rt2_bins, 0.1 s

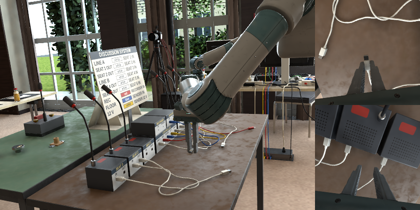R 575 -377 85, 1 0 -100, 18 -98 0, 34. L 433 195 64, 0 0 -100, 100 -7 0, 14. Base. Camera 46 1338 516, 41 -89 -21, -91 -40 -8

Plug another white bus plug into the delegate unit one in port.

0 118 146 128 128 128 147 188 139 130 128 127 128 95 255 128 128 128
